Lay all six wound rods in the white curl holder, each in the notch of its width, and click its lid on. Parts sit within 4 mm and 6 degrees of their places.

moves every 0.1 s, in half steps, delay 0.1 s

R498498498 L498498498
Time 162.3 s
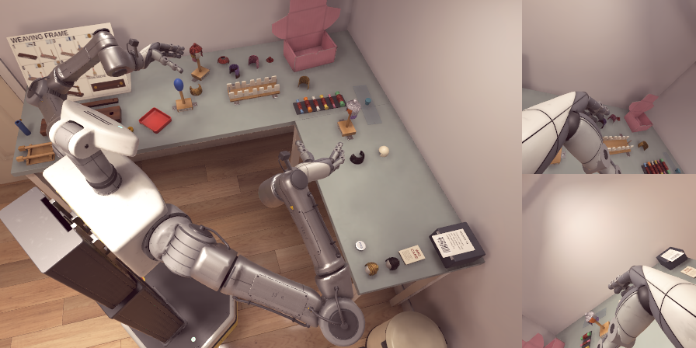C557 R547705407513528595599507485104t509490633i525612635m507613635r489613631e548715288 L432706506590543506513486402104t509510633i525388635m506387635r489387631e313720475

B500499503
B501498511
B503495522
B505493533
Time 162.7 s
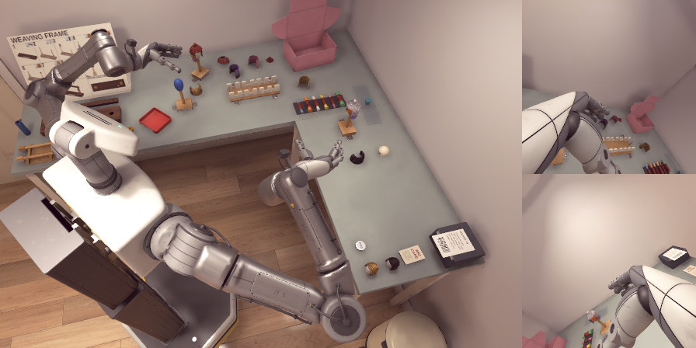C557 R546705410511528595599507487104t509490633i525612635m507613635r489613631e549715290 L429706506590543508516486402104t509510633i525388635m506387635r489387631e311720474

B506491543
B507489552
B508487560
B509486566
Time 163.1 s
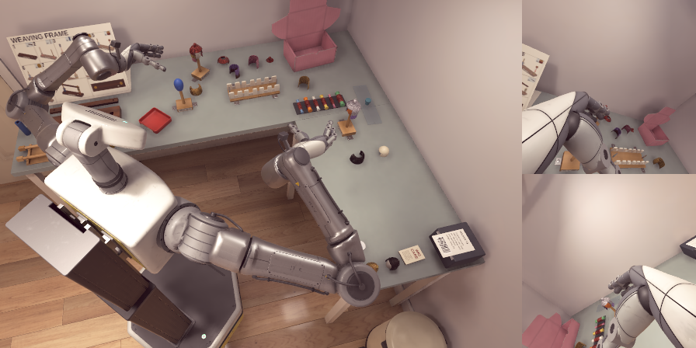C557 R541705429497528596600507501104t509490633i525612635m507613635r489613631e560715308 L411706507588543521529486405104t509510633i525388635m506387635r489387631e301720461

B510485572
B511484575
B511483577
B511483578
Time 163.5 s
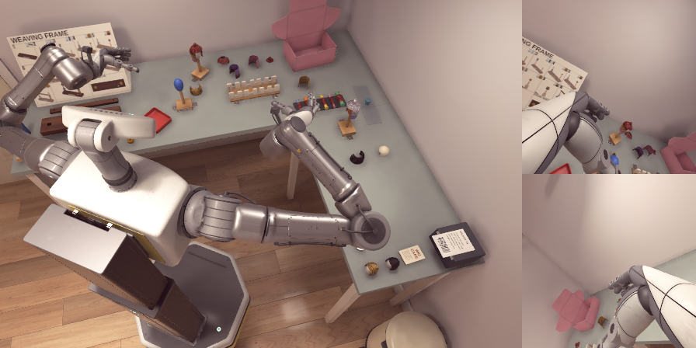C557 R528705457476528593597507523104t509490633i525612635m507613635r489613631e573715342 L384706505581543540549486414104t509510633i525388635m506387635r489387631e287720435

B511484577
B510485574
B510485569
B509486563
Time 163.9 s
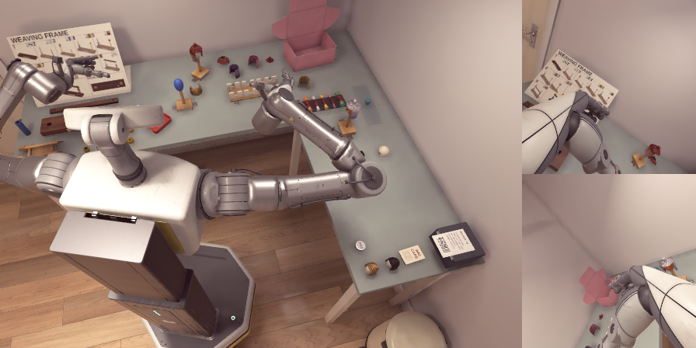C557 R509705482455528585589507545104t509490633i525612635m507613635r489613631e578715381 L357706495570543557568486428104t509510633i525388635m506387635r489387631e278720405

L502498498 B508488556
B506490548
B505492538
B504494527
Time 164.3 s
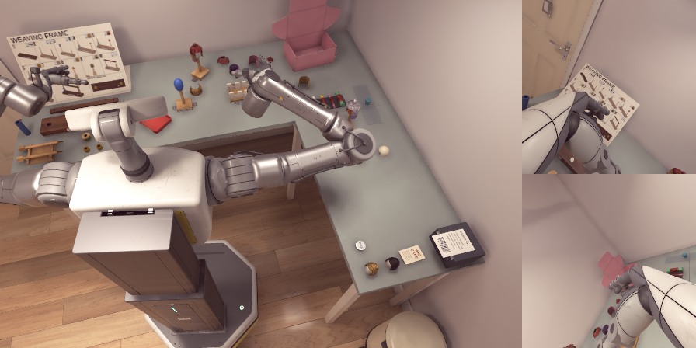C557 R490705497441528576580507559104t509490633i525612635m507613635r489613631e575715414 L339706484559543569579486441104t509510633i525388635m506387635r489387631e277720378

B502496517
hold
hold
hold
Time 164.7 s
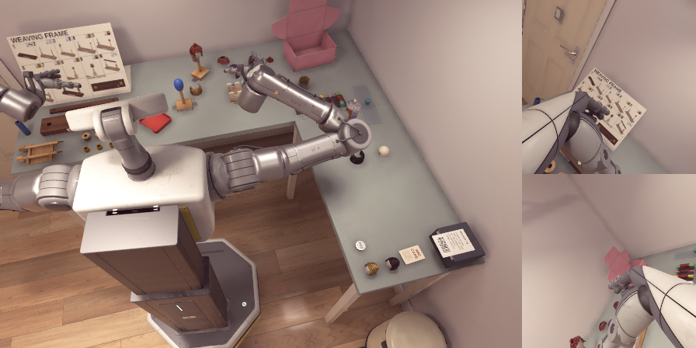C557 R487705499439528574578507562104t509490633i525612635m507613635r489613631e574715419 L336706482557543570581486443104t509510633i525388635m506387635r489387631e277720374

hold
hold
hold
hold
hold
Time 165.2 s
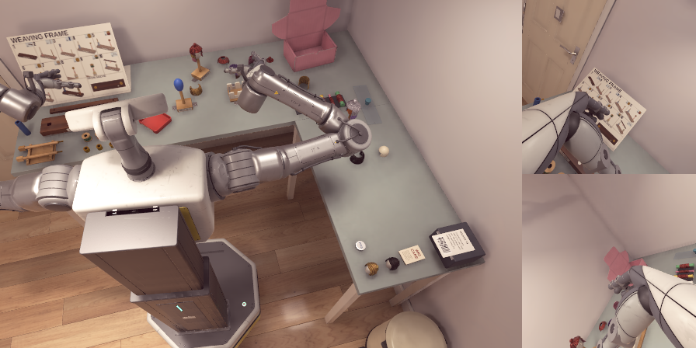C557 R487705499439528574578507562104t509490633i525612635m507613635r489613631e574715419 L336706482557543570581486443104t509510633i525388635m506387635r489387631e277720374

Ri498500500m499491500r500498500
Ri496500500m498468493r499474500
Ri493500500m499444471r499442481
Ri493500499m501448453r500437454
Rm502469454r501461446
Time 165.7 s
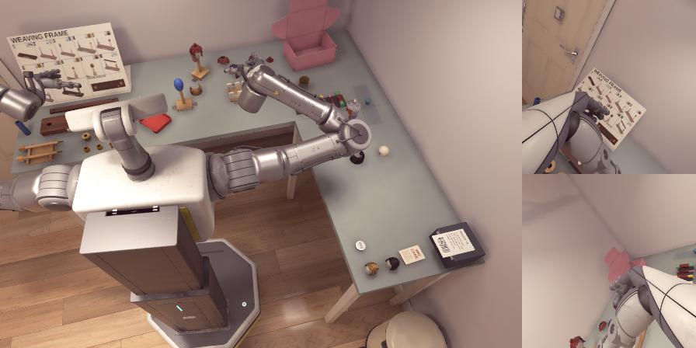C557 R487705499439528574578507562083t509490633i519611635m505566618r487568623e574715419 L336706482557543570581486443104t509510633i525388635m506387635r489387631e277720374

Rr502487463
hold
Rr501499493
Rm500500499
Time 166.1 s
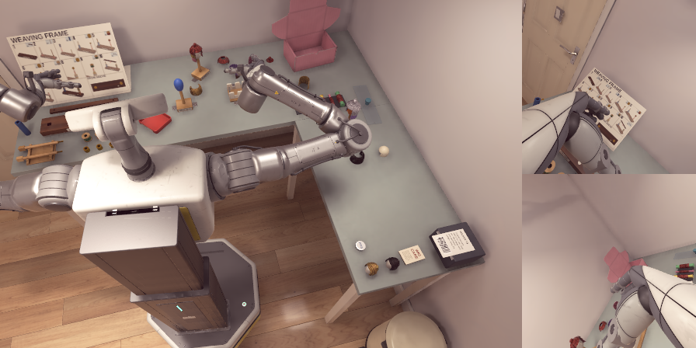C557 R487705499439528574578507562071t509490633i516608636m507547581r489543576e574715419 L336706482557543570581486443104t509510633i525388635m506387635r489387631e277720374

R496502496498498502500
R484508494496492506500
R470514490490486514500e498504502
R456520484484480522500e498502502
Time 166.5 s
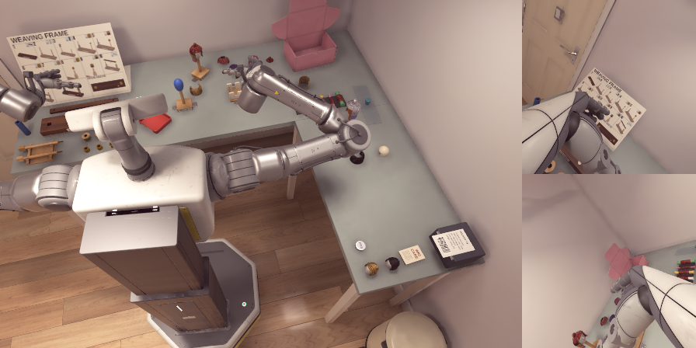C557 R484706499435527571575511565072t509490633i516608636m507547580r490543572e574716419 L336706482557543570581486443104t509510633i525388635m506387635r489387631e277720374

R444524478480474528500e498506500
R432524468476468538500e496510498
R424516460470466548500e498512500
R420504452462464558500e498514500
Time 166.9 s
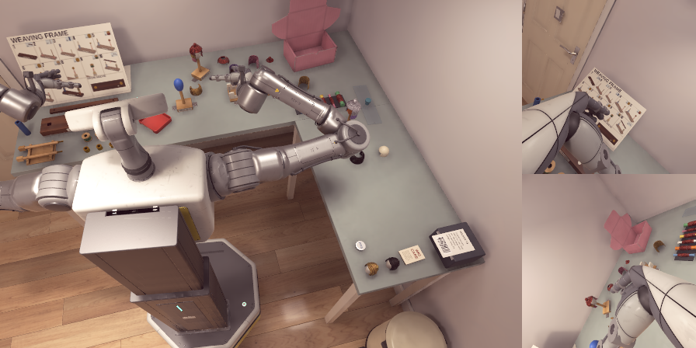C557 R467711492414516549551544574072t509490633i516608636m507547580r490543572e573718420 L336706482557543570581486443104t509510633i525388635m506387635r489387631e277720374

R420488448456464570500e498516498
R428468450452466580500e498516496
R444446460446472588500e496518498
R464424476440478598500e496520498
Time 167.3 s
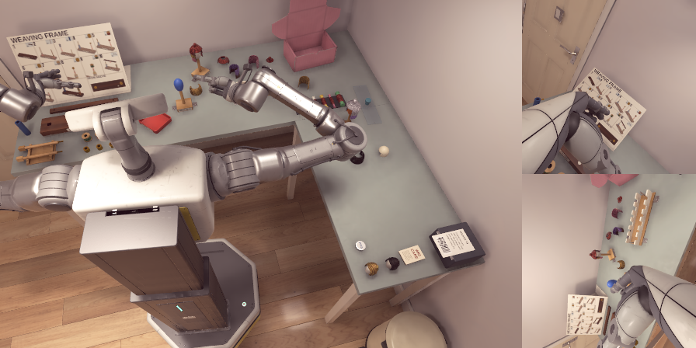C557 R451703481408475529496583556072t509490633i516608636m507547580r490543572e572721420 L336706482557543570581486443104t509510633i525388635m506387635r489387631e277720374

R490412502436486604500e494522498
R522408536432494608500e494522498
R556418570430504612500e492528496
R588442602426514614500e490536496
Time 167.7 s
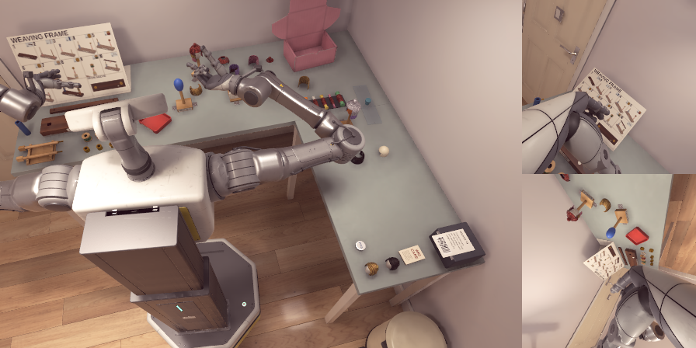C557 R456683489446433551428568514072t509490633i516608636m507547580r490543572e572724420 L336706482557543570581486443104t509510633i525388635m506387635r489387631e277720374

R614478626426524612500e488540498
R636520638426534608500e486536500
R650568636426544602500
R656612622426550594500
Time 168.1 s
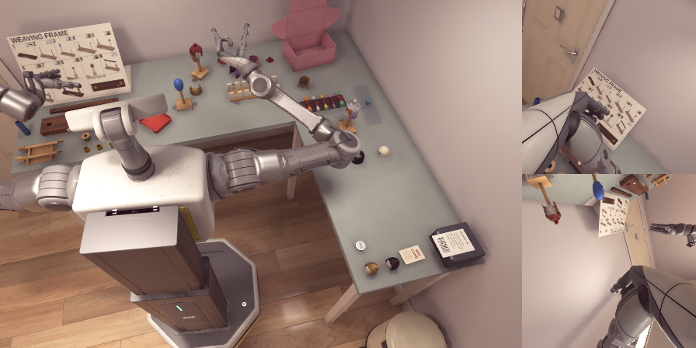C557 R488687520514457589401500515072t509490633i516608636m507547580r490543572e570731419 L336706482557543570581486443104t509510633i525388635m506387635r489387631e277720374

R652646598430556584500e490522500
R646670570432560574500e492516502
R632680538436562564500e492516502
R614680506440560554500e490518502
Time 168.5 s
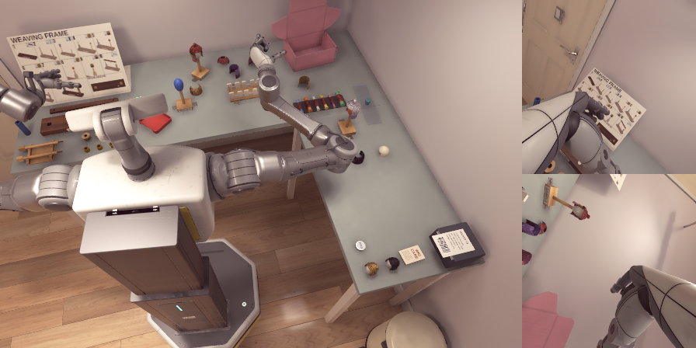C557 R517720536554515583423469556072t509490633i516608636m507547580r490543572e568734418 L336706482557543570581486443104t509510633i525388635m506387635r489387631e277720374

R596666482446558542500e490516502
R580650466450552534500e492512504
R562626458456546526500e492512504
R546602454464538518500e492510506
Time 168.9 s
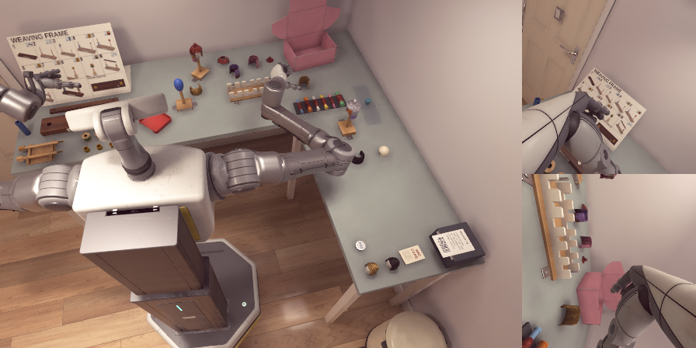C557 R538756530569559543461480590072t509490633i516608636m507547580r490543572e567737417 L336706482557543570581486443104t509510633i525388635m506387635r489387631e277720374

R532574460472530512500e494506504
R522550468480522508500e494506504
R512526480488512504500e496504504
R506510492e498502504
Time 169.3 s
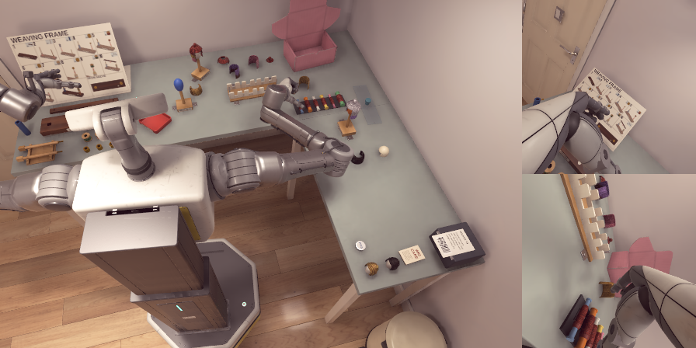C557 R544772521569570517481494598072t509490633i516608636m507547580r490543572e566739417 L336706482557543570581486443104t509510633i525388635m506387635r489387631e277720374

R502500498
hold
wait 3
R500496498
R500496496
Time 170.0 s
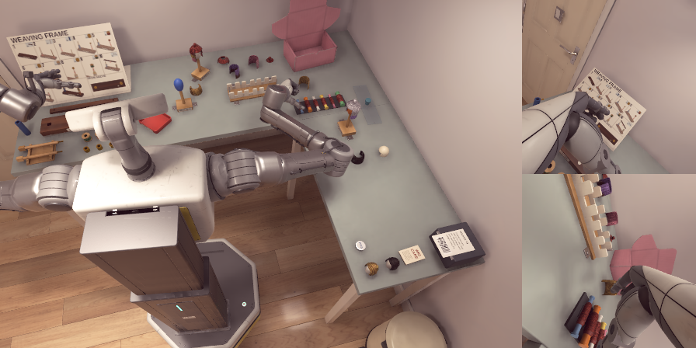C557 R545773521569571516482496598072t509490633i516608636m507547580r490543572e566739418 L336706482557543570581486443104t509510633i525388635m506387635r489387631e277720374

hold
hold
hold
R506514500500502500500t501505501i500499500
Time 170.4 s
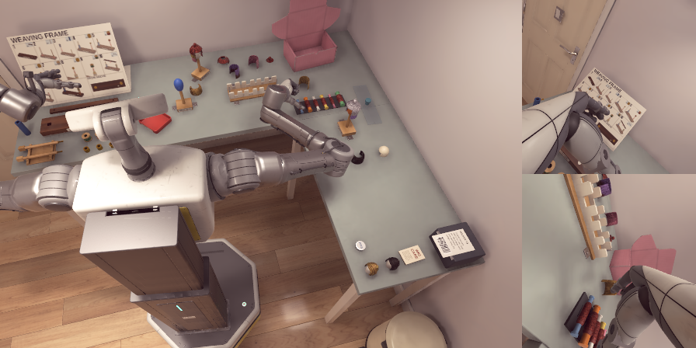C557 R545772521569571516482496598072t509490633i516608636m507547580r490543572e567739417 L336706482557543570581486443104t509510633i525388635m506387635r489387631e277720374

R510530502t501507501i500498500
R510542502
R510546500500502500500t501505500i500501499
R506538498t501506500i500499498
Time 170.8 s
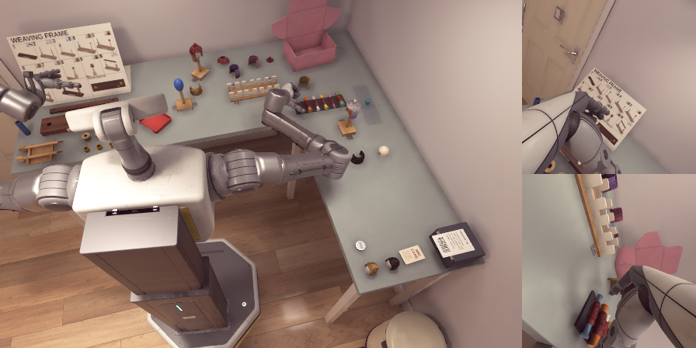C557 R546779521569571515483496598061t510497634i516601637m507547580r490543572e565742417 L336706482557543570581486443104t509510633i525388635m506387635r489387631e277720374

R502524498t502509500i500498498
R500514498t502510500i500509498
R500508498t500510500i500496501m500500499r500501499
Rt500499500i500499500m500499500r500501500
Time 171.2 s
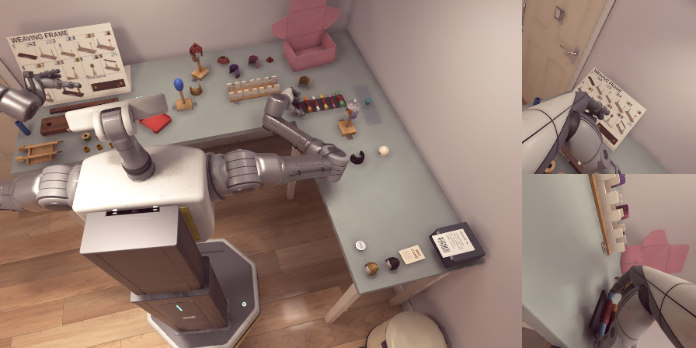C557 R547785521569571515484496599052t512508634i516606636m507547580r490543571e564745416 L336706482557543570581486443104t509510633i525388635m506387635r489387631e277720374

Rt500499500i500492499m500499500
Rt501516499i500499500m500500499r500500499
Rt503534496i501484501m500500497r500500497
R502496498t504545490i502466500m500500496
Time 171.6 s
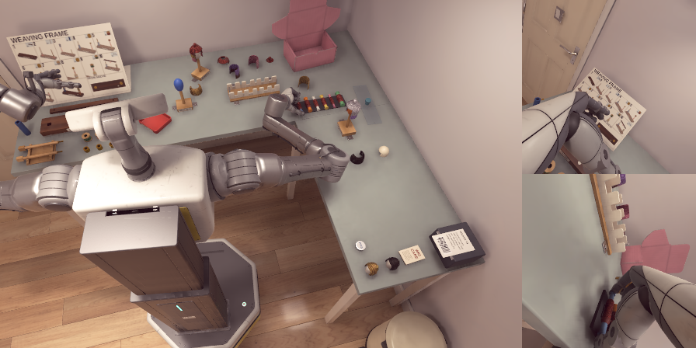C557 R547785521569571515484496599047t512511634i516602637m507547579r490544571e564745416 L336706482557543570581486443104t509510633i525388635m506387635r489387631e277720374

R500484498t502538492i502459500r500500497
R498470500t503540489i502456496m500500497r500500497
R496454502502500500500t503541489m500500497r500500497
R488440506t504543489i503459496m500500497r500500497e504474520
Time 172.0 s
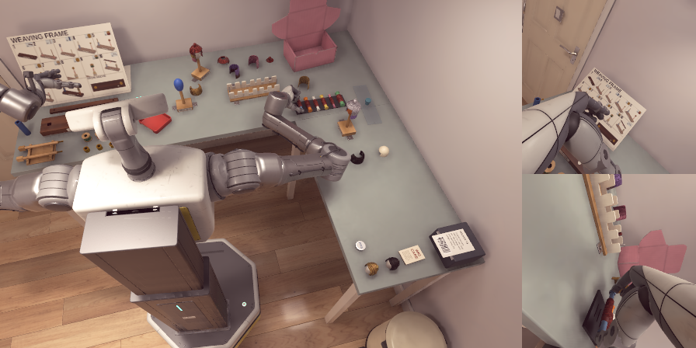C557 R547779522569571515484495599045t512512634i516600637m507547575r490544566e565743416 L336706482557543570581486443104t509510633i525388635m506387635r489387631e277720374

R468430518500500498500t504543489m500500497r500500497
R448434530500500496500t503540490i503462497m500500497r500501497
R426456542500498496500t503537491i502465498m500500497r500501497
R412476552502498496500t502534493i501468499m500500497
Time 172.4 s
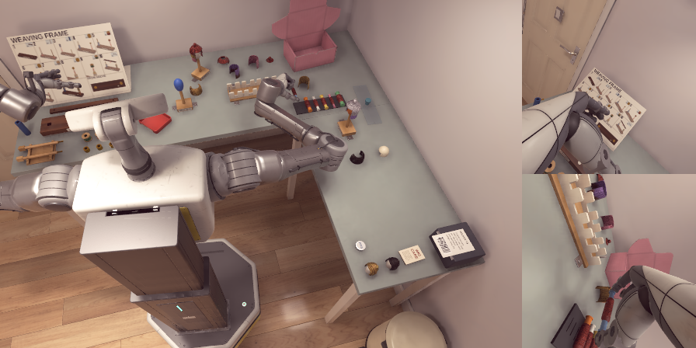C557 R536767528571569516483495598044t512513634i517601637m507547571r490545562e559740428 L336706482557543570581486443104t509510633i525388635m506387635r489387631e277720374

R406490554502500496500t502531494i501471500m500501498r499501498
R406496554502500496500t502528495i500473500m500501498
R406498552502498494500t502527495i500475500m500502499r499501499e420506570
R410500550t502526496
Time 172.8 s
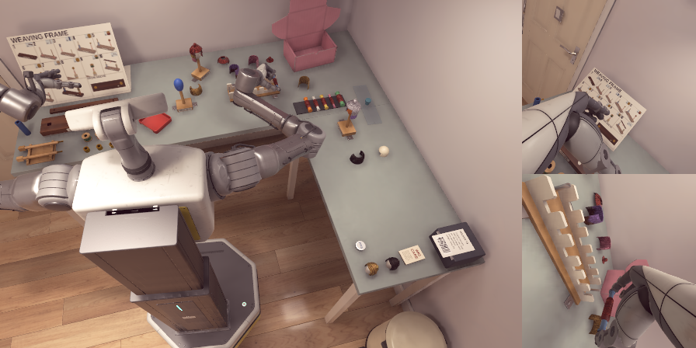C557 R515766541573566516482495598045t512513634i517601636m507548568r489546560e542744444 L336706482557543570581486443104t509510633i525388635m506387635r489387631e277720374

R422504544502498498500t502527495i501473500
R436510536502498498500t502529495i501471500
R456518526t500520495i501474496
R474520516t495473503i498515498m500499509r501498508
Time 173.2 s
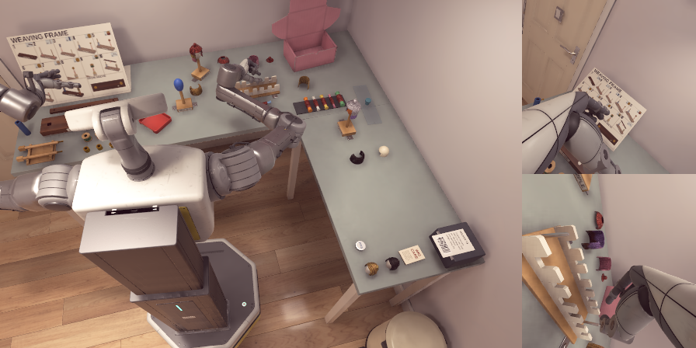C557 R501768550574565517482495598004t517540630i518572636m507549568r488546560e528745453 L336706482557543570581486443104t509510633i525388635m506387635r489387631e277720374

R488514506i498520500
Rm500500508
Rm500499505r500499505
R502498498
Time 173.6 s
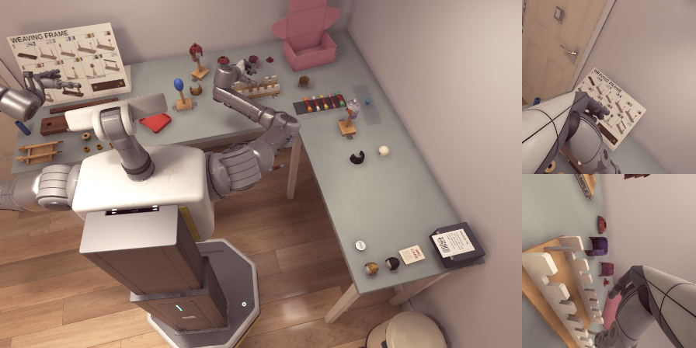C557 R499770551574565517482495598043t512510634i516592636m507548577r489544568e526745454 L336706482557543570581486443104t509510633i525388635m506387635r489387631e277720374

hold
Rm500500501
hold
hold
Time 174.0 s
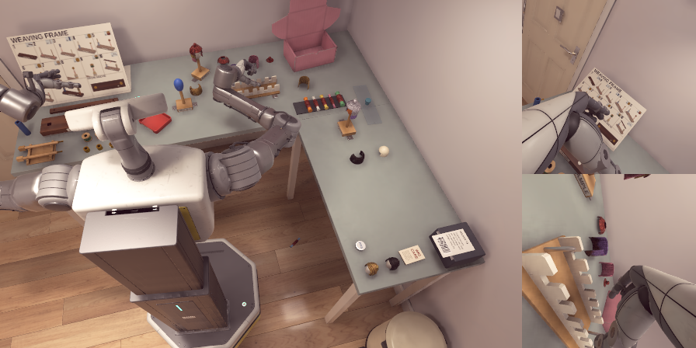C557 R498770551574565518481495598045t512509634i516592636m507547580r489543571e526746454 L336706482557543570581486443104t509510633i525388635m506387635r489387631e277720374

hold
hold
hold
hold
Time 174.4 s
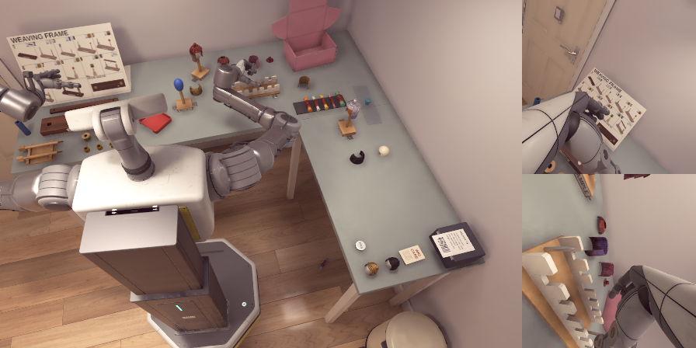C557 R499770551574565518481495598045t512509634i516592636m507547580r489543571e526746454 L336706482557543570581486443104t509510633i525388635m506387635r489387631e277720374

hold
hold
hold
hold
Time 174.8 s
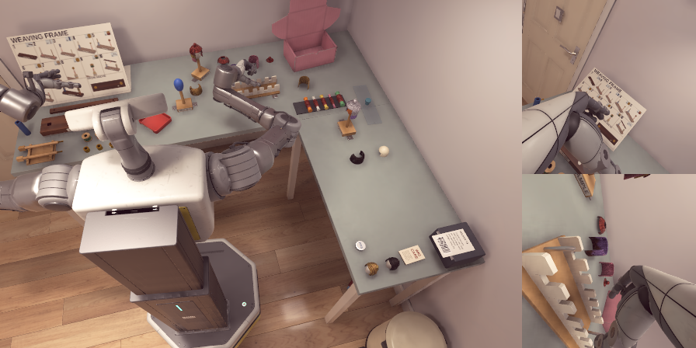C557 R499770551574565518481495598045t512509634i516592636m507547580r489543571e526746454 L336706482557543570581486443104t509510633i525388635m506387635r489387631e277720374

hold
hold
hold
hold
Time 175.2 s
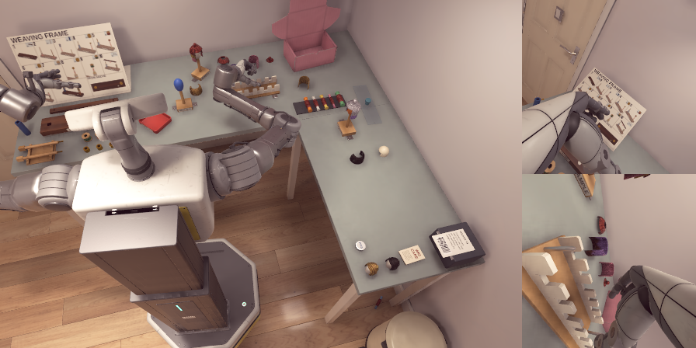C557 R499770551574565518481495598045t512509634i516592636m507547580r489543571e526746454 L336706482557543570581486443104t509510633i525388635m506387635r489387631e277720374

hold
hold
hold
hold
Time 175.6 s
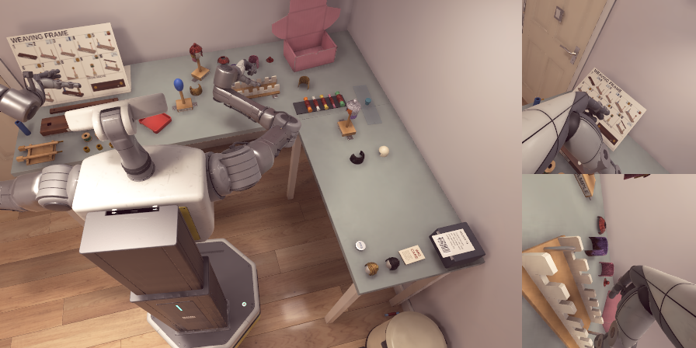C557 R499770551574565518481495598045t512509634i516592636m507547580r489543571e526746454 L336706482557543570581486443104t509510633i525388635m506387635r489387631e277720374

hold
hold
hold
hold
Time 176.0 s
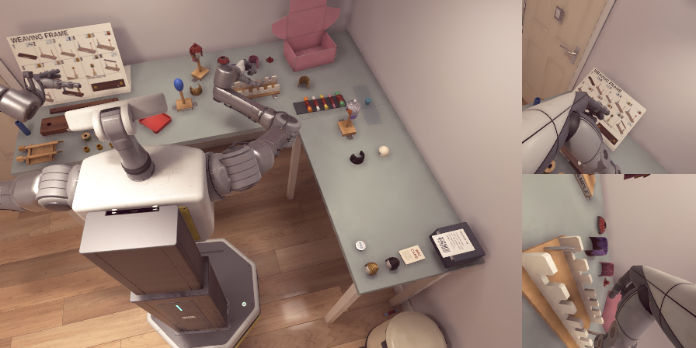C557 R499770551574565518481495598045t512509634i516592636m507547580r489543571e526746454 L336706482557543570581486443104t509510633i525388635m506387635r489387631e277720374

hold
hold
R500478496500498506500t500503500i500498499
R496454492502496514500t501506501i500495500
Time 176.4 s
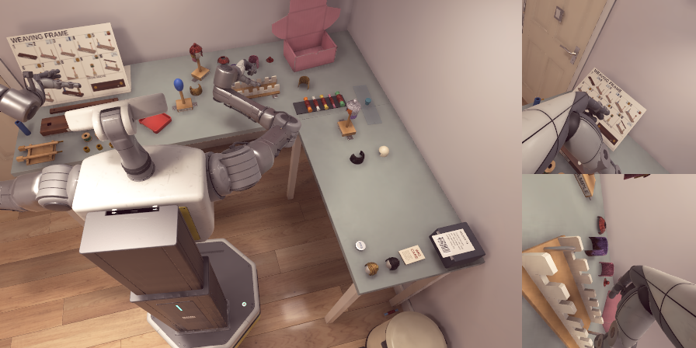C557 R498768551573566518481494598044t512509634i516592636m507547580r489543571e527745454 L336706482557543570581486443104t509510633i525388635m506387635r489387631e277720374

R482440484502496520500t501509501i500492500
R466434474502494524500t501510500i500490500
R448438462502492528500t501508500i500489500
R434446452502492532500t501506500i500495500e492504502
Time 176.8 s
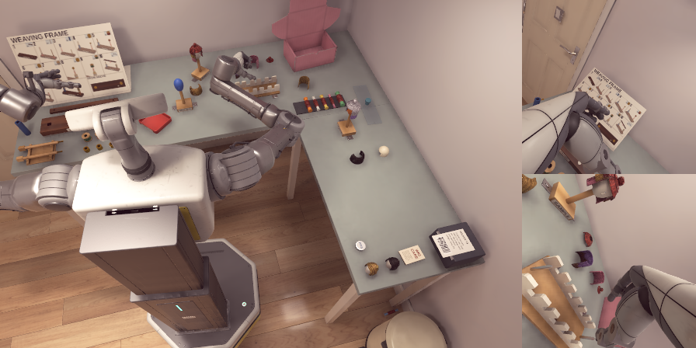C557 R490756546559578523477489597028t514520634i516581635m507547580r489543571e528744453 L336706482557543570581486443104t509510633i525388635m506387635r489387631e277720374

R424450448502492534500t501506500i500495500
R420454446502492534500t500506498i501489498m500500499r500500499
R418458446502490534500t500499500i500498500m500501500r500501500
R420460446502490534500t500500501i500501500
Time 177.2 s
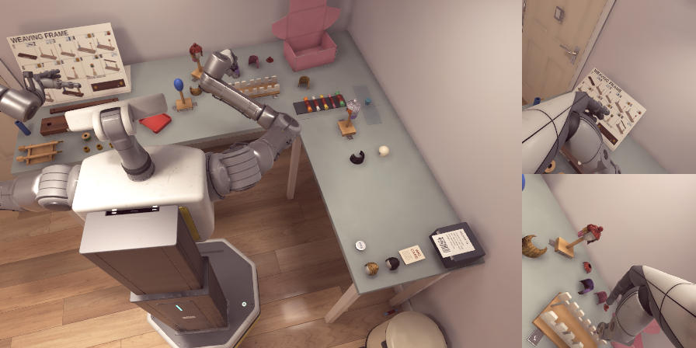C557 R474747536539588527475481595018t515526633i517573635m507547580r489543571e526746453 L336706482557543570581486443104t509510633i525388635m506387635r489387631e277720374

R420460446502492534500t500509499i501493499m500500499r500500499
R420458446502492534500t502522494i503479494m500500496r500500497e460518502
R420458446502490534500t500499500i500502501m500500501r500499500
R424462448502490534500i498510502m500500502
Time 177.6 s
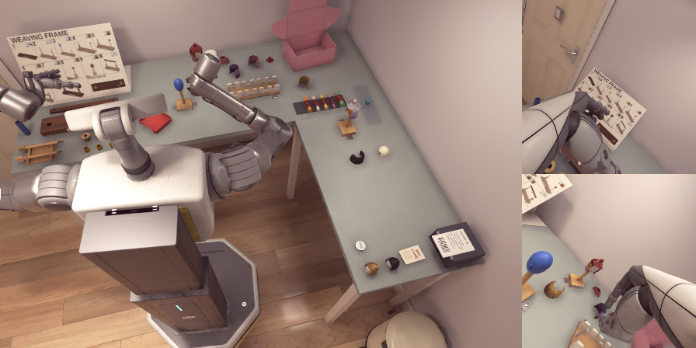C557 R455738525513594532474472593000t517538631i518561632m507547577r489544569e517751454 L336706482557543570581486443104t509510633i525388635m506387635r489387631e277720374

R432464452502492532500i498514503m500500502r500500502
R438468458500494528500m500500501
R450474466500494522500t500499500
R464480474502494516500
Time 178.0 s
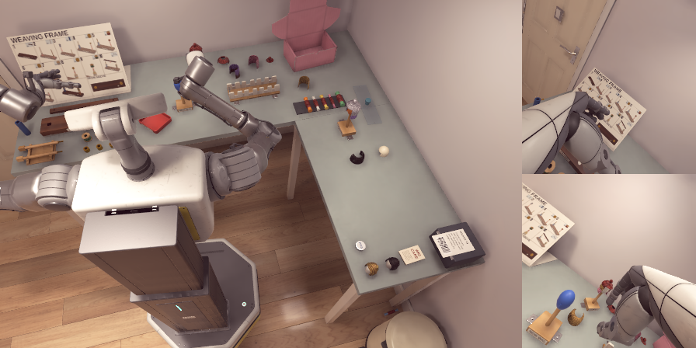C557 R437731515488594533476465591020t514525634i516575635m507547580r489543571e505756453 L336706482557543570581486443104t509510633i525388635m506387635r489387631e277720374

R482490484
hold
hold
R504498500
